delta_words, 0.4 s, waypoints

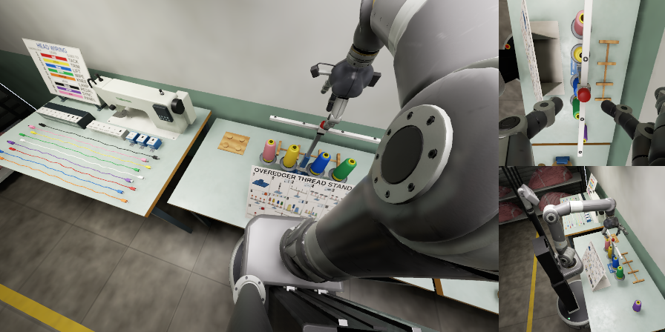R 266 387 430, 3 100 5, 30 -5 95, 60, tips 0 -42 176, 30 113 166, 0 41 178, -30 113 166. Base. Camera 1568, 0 86 51, 100 0 0

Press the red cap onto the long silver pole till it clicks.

R left 11 up 74 near 37 tipaway 0 open 10t500494500i500512491m500504500r500511492 B500500500
